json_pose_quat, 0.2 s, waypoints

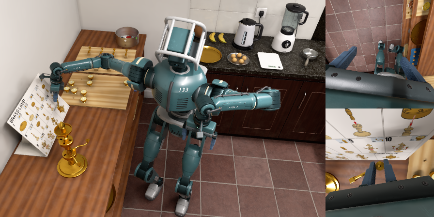R 198 -714 163, 16 -13 -98, -86 -51 -8, 21. L 383 229 442, 0 0 -100, 0 -100 0, 110. Base. Camera 1221 399 1407, -68 -27 -68, -41 91 4
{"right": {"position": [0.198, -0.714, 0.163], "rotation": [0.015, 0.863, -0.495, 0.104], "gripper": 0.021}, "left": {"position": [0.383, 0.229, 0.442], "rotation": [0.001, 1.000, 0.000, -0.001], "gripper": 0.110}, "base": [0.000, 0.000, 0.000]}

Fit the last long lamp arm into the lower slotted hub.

{"right": {"position": [0.196, -0.715, 0.163], "rotation": [0.013, 0.862, -0.495, 0.105], "gripper": 0.000}, "left": {"position": [0.382, 0.228, 0.443], "rotation": [0.001, 1.000, 0.000, 0.000]}, "base": [0.022, 0.009, 0.056]}
